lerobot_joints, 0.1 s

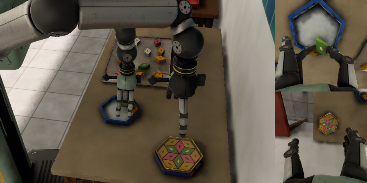R joints 128 29 -141 72 -72 40 35, 630 -342 1092, 0 0 -100, 0 100 0, 126, tips 0 -75 145, 23 74 147, 0 74 147, -23 74 147. L joints 93 5 -110 91 -69 2 76, 478 -30 854, 0 -1 -100, 18 98 -1, 28, tips 0 24 144, 23 -88 141, 0 -22 146, -23 -88 141. Torso joints 741. Base. Camera 489 -1002 1741, 2 76 -65, 100 -3 0
{"right_j1.pos": 128.3, "right_j2.pos": 28.8, "right_j3.pos": -140.6, "right_j4.pos": 72.0, "right_j5.pos": -72.5, "right_j6.pos": 40.1, "right_j7.pos": 34.5, "right_grip.pos": 100, "right_thumb_x.pos": 0.0, "right_thumb_y.pos": -75.3, "right_thumb_z.pos": 145.1, "right_index_x.pos": 23.0, "right_index_y.pos": 73.6, "right_index_z.pos": 146.7, "right_middle_x.pos": 0.0, "right_middle_y.pos": 73.6, "right_middle_z.pos": 146.7, "right_ring_x.pos": -23.0, "right_ring_y.pos": 73.6, "right_ring_z.pos": 146.7, "left_j1.pos": 92.6, "left_j2.pos": 4.9, "left_j3.pos": -110.0, "left_j4.pos": 91.2, "left_j5.pos": -69.5, "left_j6.pos": 2.0, "left_j7.pos": 76.1, "left_grip.pos": 22, "left_thumb_x.pos": 0.0, "left_thumb_y.pos": 23.7, "left_thumb_z.pos": 144.5, "left_index_x.pos": 23.0, "left_index_y.pos": -87.6, "left_index_z.pos": 140.9, "left_middle_x.pos": 0.0, "left_middle_y.pos": -21.6, "left_middle_z.pos": 146.4, "left_ring_x.pos": -23.0, "left_ring_y.pos": -87.6, "left_ring_z.pos": 140.9, "t1.pos": 740.6, "forward.pos": 0.0, "left.pos": 0.0, "turn_left.pos": 0.0}

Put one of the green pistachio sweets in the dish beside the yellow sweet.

{"right_j1.pos": 128.3, "right_j2.pos": 28.8, "right_j3.pos": -140.6, "right_j4.pos": 72.0, "right_j5.pos": -72.5, "right_j6.pos": 40.0, "right_j7.pos": 34.5, "right_grip.pos": 100, "right_thumb_x.pos": 0.0, "right_thumb_y.pos": -75.3, "right_thumb_z.pos": 145.1, "right_index_x.pos": 23.0, "right_index_y.pos": 73.6, "right_index_z.pos": 146.8, "right_middle_x.pos": 0.0, "right_middle_y.pos": 73.6, "right_middle_z.pos": 146.8, "right_ring_x.pos": -23.0, "right_ring_y.pos": 73.6, "right_ring_z.pos": 146.8, "left_j1.pos": 91.5, "left_j2.pos": 4.4, "left_j3.pos": -110.6, "left_j4.pos": 90.0, "left_j5.pos": -68.8, "left_j6.pos": 1.3, "left_j7.pos": 75.4, "left_grip.pos": 10, "left_thumb_x.pos": 0.0, "left_thumb_y.pos": 20.0, "left_thumb_z.pos": 143.7, "left_index_x.pos": 23.0, "left_index_y.pos": -91.8, "left_index_z.pos": 137.8, "left_middle_x.pos": 0.0, "left_middle_y.pos": -14.4, "left_middle_z.pos": 144.2, "left_ring_x.pos": -23.0, "left_ring_y.pos": -91.8, "left_ring_z.pos": 137.8, "t1.pos": 740.6, "forward.pos": -0.1, "left.pos": 0.0, "turn_left.pos": 0.0}
